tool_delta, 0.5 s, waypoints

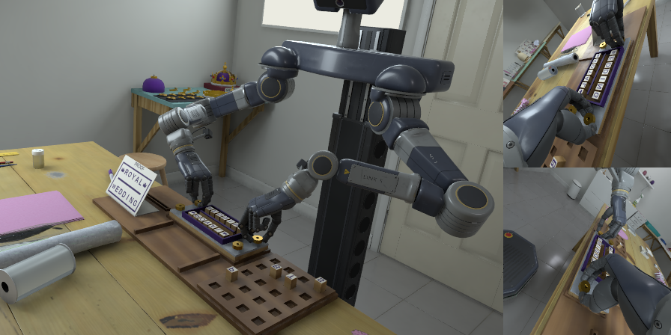R -99 480 1099, 4 100 -5, 66 -6 -75, 19, tips 14 30 124, 24 64 125, 7 64 125, -10 40 62, -21 40 56. L 67 479 917, -5 100 -1, 100 5 0, 19, tips 16 -31 124, 24 -64 125, 6 -65 125, -10 -40 62, -20 -39 56. Base. Camera 530, 3 32 95, 99 -10 0

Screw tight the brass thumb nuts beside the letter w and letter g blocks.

R501501500501494594485t503510497i499496499m500494498r500500496l501501496 L496500500500506593485t499493498i500505499m500505498r500499495l500499497 B500500500
